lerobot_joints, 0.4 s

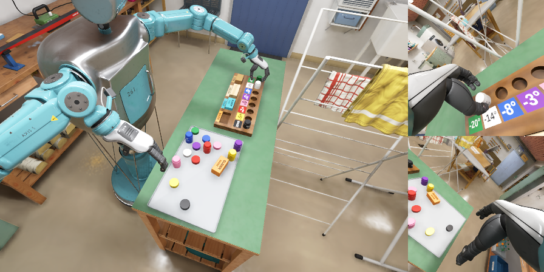R joints 111 89 -71 140 86 -87 51, 368 -330 308, 0 0 -100, 100 0 0, 96, tips 15 -12 123, 21 106 124, 4 106 125. L joints 88 63 -93 74 70 -43 32, 607 476 100, 2 0 -100, -98 -19 -2, 45, tips 15 -17 124, 24 -77 125, 6 -77 125. Torso joints 301. Base. Camera 602 -576 797, -17 60 -78, 95 32 4
{"right_j1.pos": 110.6, "right_j2.pos": 89.1, "right_j3.pos": -71.1, "right_j4.pos": 139.6, "right_j5.pos": 86.0, "right_j6.pos": -87.1, "right_j7.pos": 50.6, "right_grip.pos": 100, "right_thumb_x.pos": 15.0, "right_thumb_y.pos": -12.0, "right_thumb_z.pos": 123.1, "right_index_x.pos": 21.2, "right_index_y.pos": 105.6, "right_index_z.pos": 124.2, "right_middle_x.pos": 4.1, "right_middle_y.pos": 106.3, "right_middle_z.pos": 125.3, "left_j1.pos": 88.4, "left_j2.pos": 63.3, "left_j3.pos": -93.5, "left_j4.pos": 74.4, "left_j5.pos": 69.8, "left_j6.pos": -43.2, "left_j7.pos": 32.3, "left_grip.pos": 47, "left_thumb_x.pos": 15.3, "left_thumb_y.pos": -17.0, "left_thumb_z.pos": 124.2, "left_index_x.pos": 23.9, "left_index_y.pos": -77.0, "left_index_z.pos": 125.3, "left_middle_x.pos": 6.3, "left_middle_y.pos": -76.8, "left_middle_z.pos": 125.4, "t1.pos": 301.2, "forward.pos": 0.0, "left.pos": 0.0, "turn_left.pos": 0.0}

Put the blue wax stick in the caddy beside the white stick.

{"right_j1.pos": 110.5, "right_j2.pos": 89.1, "right_j3.pos": -71.2, "right_j4.pos": 139.7, "right_j5.pos": 85.9, "right_j6.pos": -87.0, "right_j7.pos": 50.6, "right_grip.pos": 100, "right_thumb_x.pos": 15.0, "right_thumb_y.pos": -12.0, "right_thumb_z.pos": 123.1, "right_index_x.pos": 21.2, "right_index_y.pos": 105.6, "right_index_z.pos": 124.3, "right_middle_x.pos": 4.0, "right_middle_y.pos": 106.3, "right_middle_z.pos": 125.3, "left_j1.pos": 89.6, "left_j2.pos": 67.2, "left_j3.pos": -92.7, "left_j4.pos": 97.1, "left_j5.pos": 58.6, "left_j6.pos": -52.1, "left_j7.pos": 48.3, "left_grip.pos": 47, "left_thumb_x.pos": 15.5, "left_thumb_y.pos": -17.3, "left_thumb_z.pos": 124.3, "left_index_x.pos": 23.8, "left_index_y.pos": -76.5, "left_index_z.pos": 125.3, "left_middle_x.pos": 6.7, "left_middle_y.pos": -76.5, "left_middle_z.pos": 125.3, "t1.pos": 301.6, "forward.pos": 0.0, "left.pos": 0.0, "turn_left.pos": 0.0}
